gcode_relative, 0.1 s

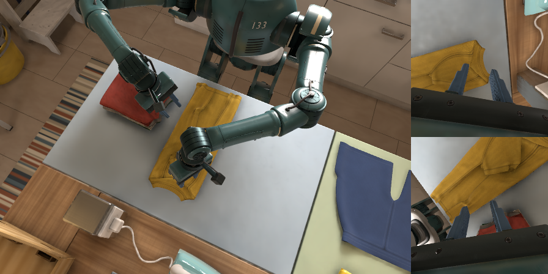R 432 -87 169, -11 36 -93, 88 -40 -26, 40. L 605 53 148, 19 -4 -98, 87 -45 19, 40. Base. Camera 774 167 978, -35 -14 -93, -42 91 2

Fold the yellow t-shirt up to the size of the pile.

T1 G91 G1 X11.7 Y0.6 Z-2.5 A0.1 B-0.4 C1.2 S39.8
T2 G91 G1 X1.2 Y1.4 Z-3.2 A-1.0 B1.5 C1.8 S39.6
